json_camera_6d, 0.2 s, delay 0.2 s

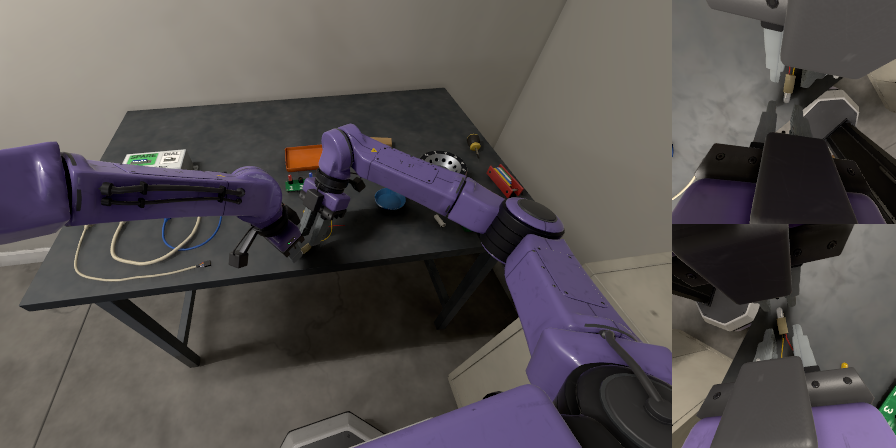R -58 25 664, -35 83 44, -73 -53 43, 26. L -98 59 638, 15 51 85, 73 53 -44, 23. Camera 567, 0 -63 -77
{"right": {"position": [-0.058, 0.025, 0.664], "rotation": [-0.594, 0.168, -0.787, -0.726, -0.535, 0.433], "gripper": 0.026}, "left": {"position": [-0.098, 0.059, 0.638], "rotation": [0.672, -0.682, 0.289, 0.725, 0.529, -0.441], "gripper": 0.023}}

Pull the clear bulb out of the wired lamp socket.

{"right": {"position": [-0.063, 0.044, 0.673], "rotation": [-0.586, 0.174, -0.792, -0.734, -0.527, 0.428], "gripper": 0.000}, "left": {"position": [-0.093, 0.068, 0.653], "rotation": [0.666, -0.686, 0.292, 0.731, 0.524, -0.437], "gripper": 0.020}}
